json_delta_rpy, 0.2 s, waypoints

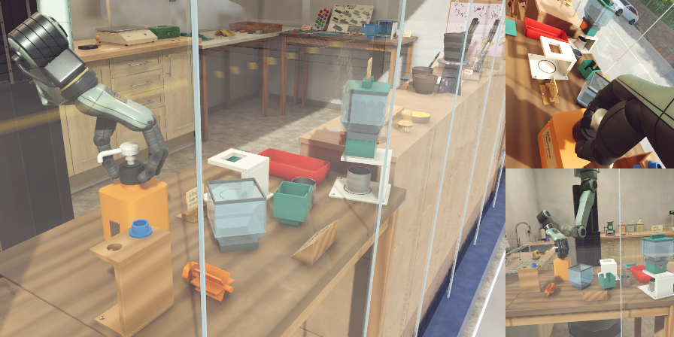R 485 -298 156, -1 1 -100, 84 54 0, 39, tips 19 25 149, 27 84 151, 5 83 150, -16 76 146. Camera 1003 -984 490, -35 86 -37, 92 38 1

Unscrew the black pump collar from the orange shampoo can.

{"arm": {"position": {"x": -0.6, "y": 0.4, "z": -0.1}, "rotation": {"roll": -0.2, "pitch": -0.4, "yaw": -18.5}, "grip": 0.37, "thumb": {"thumb_x": 0.0, "thumb_y": -2.0, "thumb_z": 0.0}, "index": {"index_x": 0.0, "index_y": 3.0, "index_z": 0.0}, "middle": {"middle_x": 0.0, "middle_y": 3.0, "middle_z": 0.0}, "ring": {"ring_x": 0.0, "ring_y": 3.0, "ring_z": 0.0}}}
